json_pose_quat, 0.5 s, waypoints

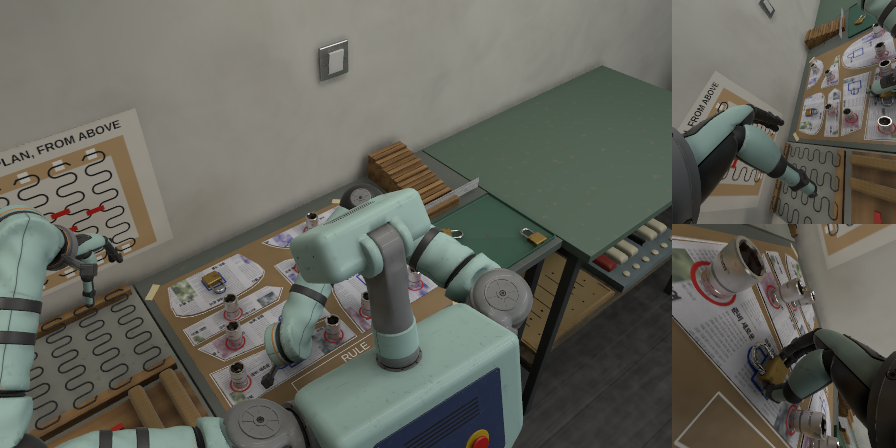R 395 50 821, 2 -35 -94, 100 7 0, 35, tips 13 13 104, 18 60 105, 4 61 105. L 466 330 1140, 0 0 -100, -77 64 0, 81, tips 13 10 103, 18 -89 104, 3 -90 105. Base. Camera -291 334 1800, 65 -39 -65, -53 -84 -3
{"right": {"position": [0.395, 0.050, 0.821], "rotation": [0.130, 0.672, 0.719, -0.120], "gripper": 0.035, "thumb": [0.013, 0.013, 0.104], "index": [0.018, 0.060, 0.105], "middle": [0.004, 0.061, 0.105]}, "left": {"position": [0.466, 0.330, 1.140], "rotation": [0.001, -0.424, 0.906, 0.000], "gripper": 0.081, "thumb": [0.013, 0.010, 0.103], "index": [0.018, -0.089, 0.104], "middle": [0.003, -0.090, 0.105]}, "base": [0.000, 0.000, 0.000]}

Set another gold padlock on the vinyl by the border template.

{"right": {"position": [0.395, 0.050, 0.815], "rotation": [0.128, 0.671, 0.720, -0.118], "gripper": 0.031, "thumb": [0.012, 0.013, 0.104], "index": [0.018, 0.061, 0.105], "middle": [0.004, 0.062, 0.105]}, "left": {"position": [0.466, 0.329, 1.141], "rotation": [0.001, -0.430, 0.903, 0.000]}}
